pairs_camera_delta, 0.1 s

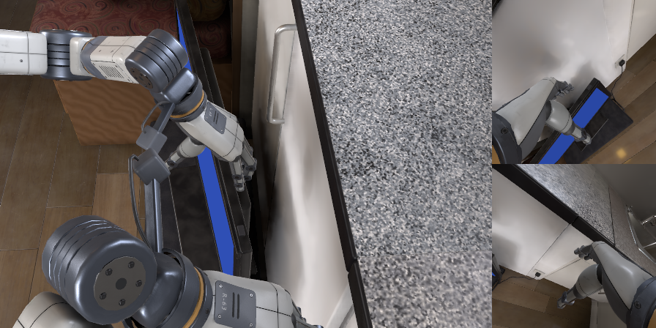R 1 173 500, -3 58 81, 100 3 2, 96, tips 15 -12 123, 21 106 124, 4 106 125, -13 107 122, -28 104 102. L -63 14 780, -26 53 80, -96 -24 -15, 96, tips 15 12 123, 21 -105 124, 4 -106 126, -12 -105 122, -27 -99 105. Camera 1471, 3 -58 -81

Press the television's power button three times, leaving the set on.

R: position x=+0 y=+0 z=+0 | L: position x=-1 y=-18 z=-7 rotation rx=+0.0 ry=-0.2 rz=+0.1 thumb thumb_x=+0 thumb_y=+1 thumb_z=+0 index index_x=+0 index_y=-1 index_z=+0 middle middle_x=+0 middle_y=-1 middle_z=+0 ring ring_x=+0 ring_y=-2 ring_z=+0 little little_x=-1 little_y=-6 little_z=-4
